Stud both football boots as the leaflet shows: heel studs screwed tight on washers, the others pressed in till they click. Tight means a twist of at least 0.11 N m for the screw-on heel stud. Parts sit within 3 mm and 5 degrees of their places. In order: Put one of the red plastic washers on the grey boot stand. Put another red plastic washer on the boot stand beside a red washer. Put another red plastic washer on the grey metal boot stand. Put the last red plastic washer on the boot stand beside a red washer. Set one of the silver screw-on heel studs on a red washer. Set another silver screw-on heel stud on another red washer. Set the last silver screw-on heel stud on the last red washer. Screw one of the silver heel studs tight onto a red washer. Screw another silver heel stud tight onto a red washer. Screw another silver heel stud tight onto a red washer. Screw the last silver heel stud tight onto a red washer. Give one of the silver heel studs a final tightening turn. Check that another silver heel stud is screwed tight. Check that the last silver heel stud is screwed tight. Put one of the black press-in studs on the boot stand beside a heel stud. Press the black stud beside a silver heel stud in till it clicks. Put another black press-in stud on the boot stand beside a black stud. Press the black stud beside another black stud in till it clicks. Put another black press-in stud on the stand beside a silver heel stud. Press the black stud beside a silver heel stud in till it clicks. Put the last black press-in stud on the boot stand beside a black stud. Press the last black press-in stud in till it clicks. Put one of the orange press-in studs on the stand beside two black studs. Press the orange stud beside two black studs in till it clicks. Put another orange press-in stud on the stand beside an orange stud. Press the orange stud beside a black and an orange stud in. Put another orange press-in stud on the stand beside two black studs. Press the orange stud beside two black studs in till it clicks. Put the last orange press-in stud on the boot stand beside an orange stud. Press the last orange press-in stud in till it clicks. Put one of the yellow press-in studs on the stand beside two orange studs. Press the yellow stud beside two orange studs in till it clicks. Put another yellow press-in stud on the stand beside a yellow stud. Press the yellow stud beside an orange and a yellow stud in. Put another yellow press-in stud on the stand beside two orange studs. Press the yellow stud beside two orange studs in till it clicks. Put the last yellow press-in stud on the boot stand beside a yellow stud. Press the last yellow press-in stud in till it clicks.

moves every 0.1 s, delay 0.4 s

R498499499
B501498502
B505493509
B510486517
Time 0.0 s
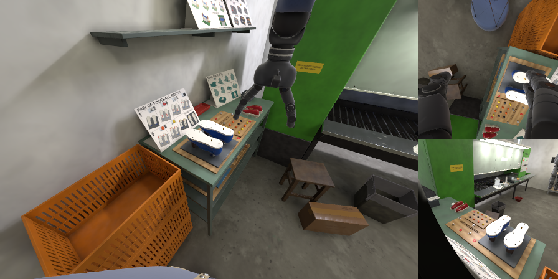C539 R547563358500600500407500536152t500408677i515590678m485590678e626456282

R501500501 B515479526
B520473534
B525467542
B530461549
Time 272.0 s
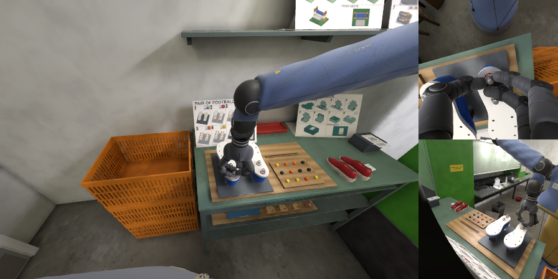C539 R527627345499600499402500519002t500485658i515518660m485502655e622496320

R498500502501502499500t500513492i500485492
R498500502501503499500
hold
R499500502500501500500
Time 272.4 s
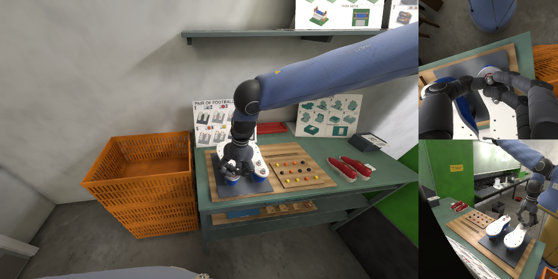C539 R527627345500600499402500522002t500485658i515518660m485500655e623496320

hold
hold
R498499502t500507496i500492496
Rt500499500i500499500e500497499
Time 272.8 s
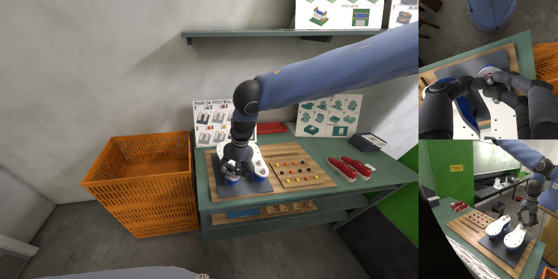C539 R527627345500600500403500524002t500485658i515518660m485500655e622496320

R498498502500499500500t500498500i500502500m500502500
R498496502t500497500i500503500m500503500
R499492501500498500500t500496500i500504500m500505501
R499488501500495500500t500496500i500504500m500511502
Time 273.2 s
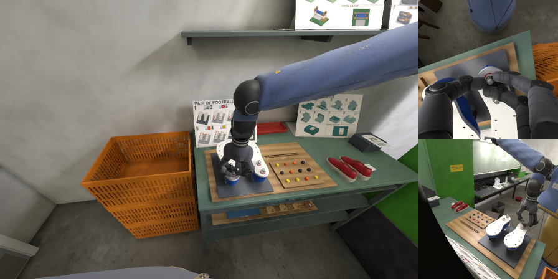C539 R527627345500600500403500524002t500485658i515518661m485500655e622496320

R497483509501488500500i500501499m500514503
R495482518501480499500i500498499m500513503
R493487525500477499500m500508503
R493495525500479500500m500504502e488495504
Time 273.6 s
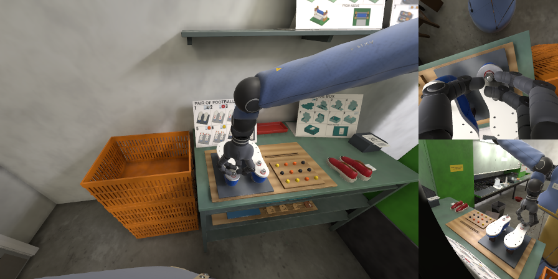C539 R527625345500600499402500521008t500481658i515521661m485504655e622494319

R495502517500486500500
R498504507500494500500i500499500m500501501
R499503502
R499501500501499500500
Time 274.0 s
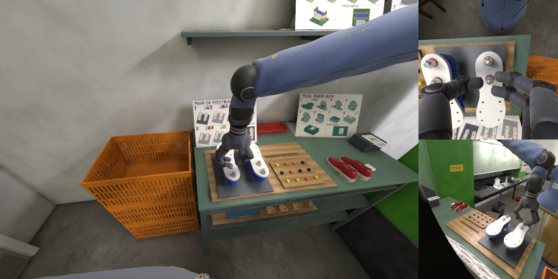C539 R525619354500600500400500493017t500479658i515520660m485517659e619490318

Rm500501500
hold
hold
hold
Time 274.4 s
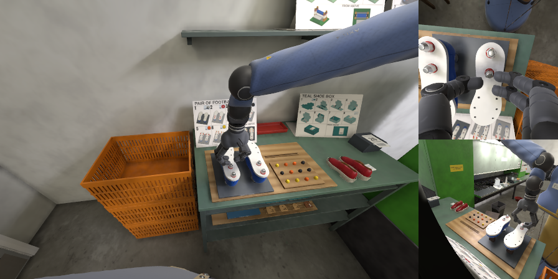C539 R525621357500600499401500484017t500479658i515519660m485518660e617490319

hold
hold
R498499499
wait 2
R499499499
R499501499
R498507499
R498514499
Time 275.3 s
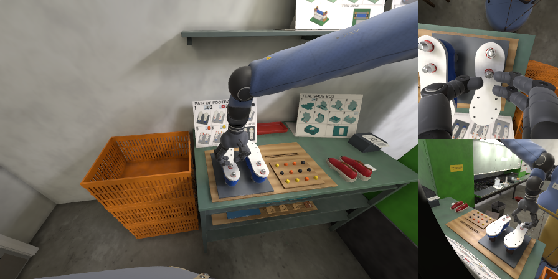C539 R524621357500600500401500483017t500479658i515519660m485519660e617490320

R498513500
R499508500t500504500i500496500m500496500
R499504499t500505500m500495500
R499502499t500505500i500495500
Rt500504500i500501500m500495500
